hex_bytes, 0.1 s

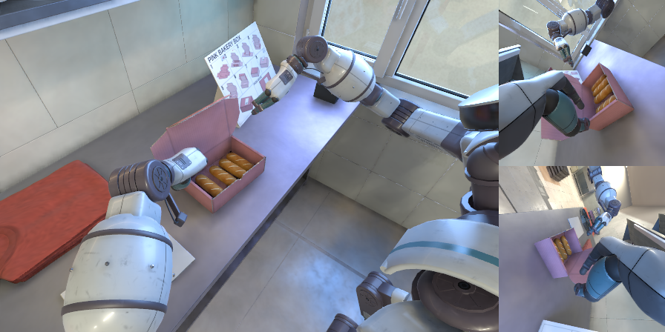R 55 562 797, -56 81 15, -44 -14 -89, 11, tips 22 36 152, 23 80 154, 9 54 92. L -145 588 498, -20 89 42, -59 23 -77, 12, tips 22 -34 152, 23 -79 154, 9 -54 92. Camera 738, 3 73 68, 100 -4 0

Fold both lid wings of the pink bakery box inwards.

7D17DD8687647AF6E1F037FF7E580D7FC82180C80080080078985481C89A7A68F0E718037C67F380A83F7ED800800800
